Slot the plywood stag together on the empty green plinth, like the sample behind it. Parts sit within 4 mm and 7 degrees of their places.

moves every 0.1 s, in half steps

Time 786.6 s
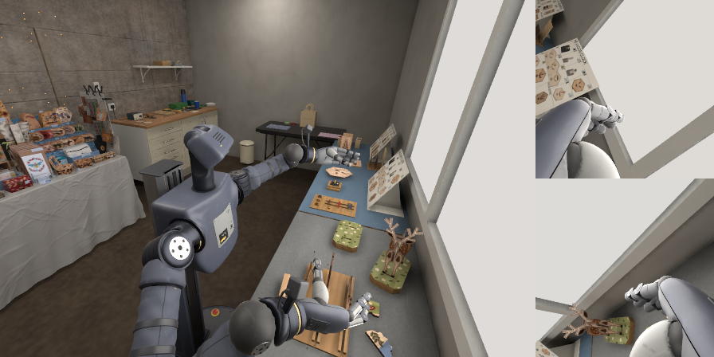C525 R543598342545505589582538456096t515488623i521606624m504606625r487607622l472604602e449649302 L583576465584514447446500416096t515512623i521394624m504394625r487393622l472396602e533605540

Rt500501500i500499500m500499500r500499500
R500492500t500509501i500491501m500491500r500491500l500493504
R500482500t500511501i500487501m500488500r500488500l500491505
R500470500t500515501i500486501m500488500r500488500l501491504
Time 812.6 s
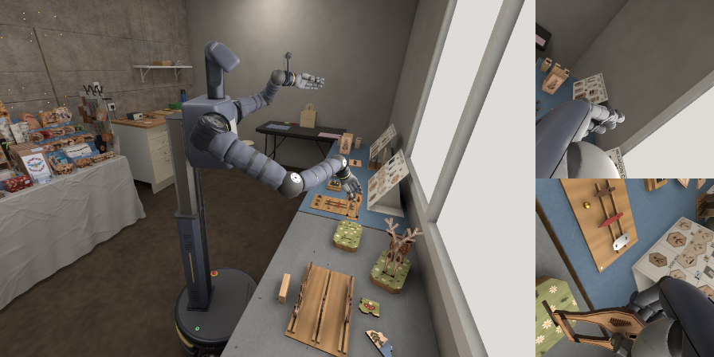C525 R608640501550577459527531591000t518543622i522559624m505557621r488565622l472567609e524593443 L568515579595514472471500404096t515512623i521394624m504394625r487393622l472396602e499544637

R501530504500494500500
R499518498
hold
hold
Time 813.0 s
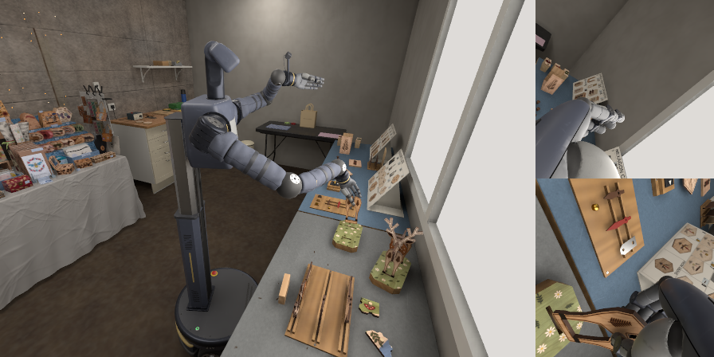C525 R609645501551577461525531592000t518543622i522559624m505557621r488565622l472567609e523595444 L568515579595514472471500404096t515512623i521394624m504394625r487393622l472396602e499544637

R500500500
hold
hold
R500504500500502500500
R501512497499504498500e503498501
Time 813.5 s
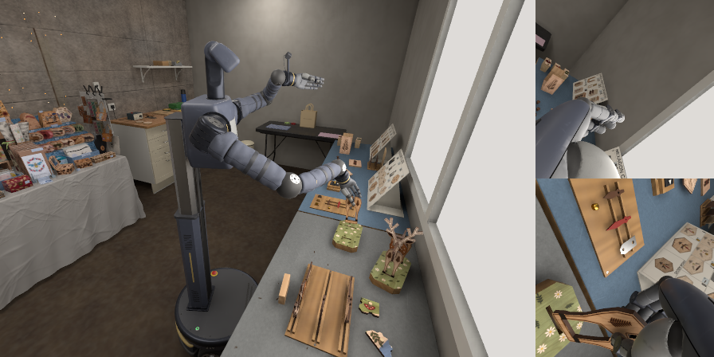C525 R609645501551577460526531592000t518543622i522559624m505557621r488565622l472567609e523595445 L568515579595514472471500404096t515512623i521394624m504394625r487393622l472396602e499544637

R499518498
R499518498497502499500
R500518500
R500514500500500500500
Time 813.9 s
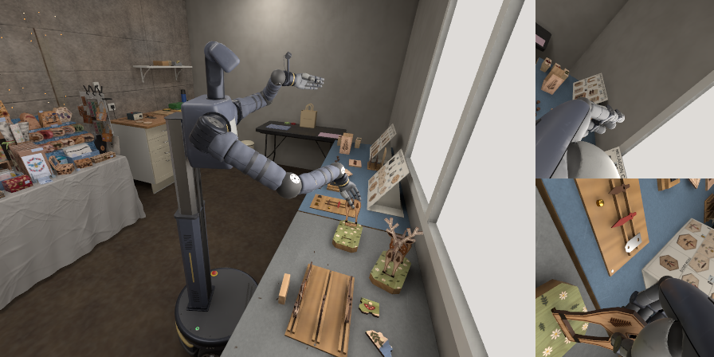C525 R609649501550576458528531591000t518543622i522559624m505557621r488565622l472567609e523595445 L568515579595514472471500404096t515512623i521394624m504394625r487393622l472396602e499544637

R500510500
hold
hold
hold
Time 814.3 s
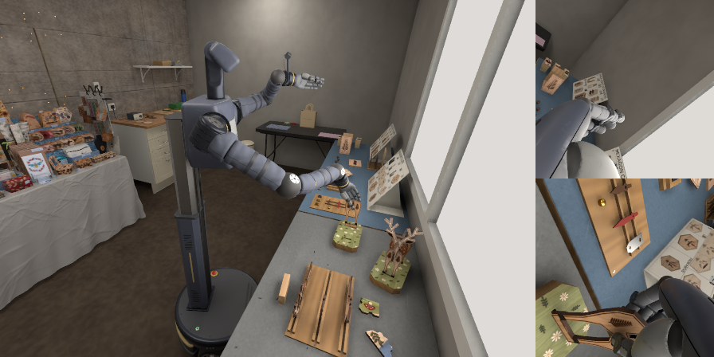C525 R609650501551576459527531591000t518542622i522559624m505557622r488565622l472567609e523596446 L568515579595514472471500404096t515512623i521394624m504394625r487393622l472396602e499544637

R499502498502500499500
R499500496511500500500
R498498494522498500500
R499498492528498500500
